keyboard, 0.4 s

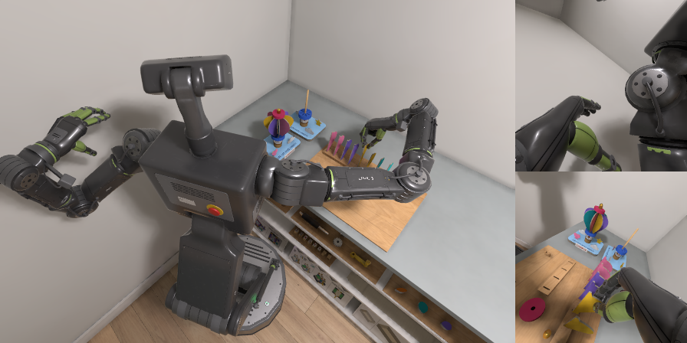R 396 745 700, -14 98 -13, -72 -1 69, 0, tips 15 40 125, 24 54 126, 7 55 125, -10 40 64, -21 39 58. L -479 506 546, 9 71 69, -41 66 -63, 96, tips 15 12 123, 21 -106 124, 4 -106 125, -13 -107 122, -28 -104 102. Base. Camera 879, -3 79 62, 100 4 0

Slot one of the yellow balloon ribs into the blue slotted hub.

R> a24 r64 s2 i1 e9
